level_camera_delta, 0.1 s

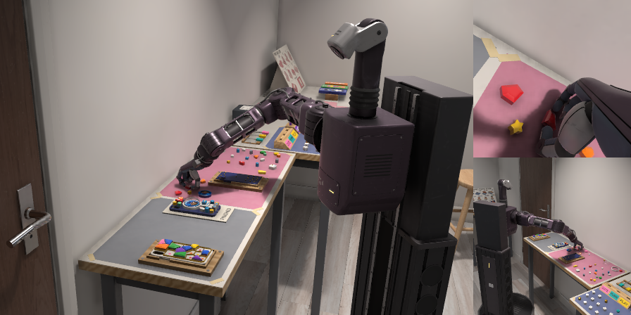R -143 682 1559, 0 100 0, -80 0 59, 15, tips 14 20 90, 14 59 91, 6 36 62, -8 34 55, -18 33 50. Base. Camera 1500, 1 34 94, 100 -3 0

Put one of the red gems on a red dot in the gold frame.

R500500500500500500498t500502500i500498500m500500499r500500499l500500499 B500500500
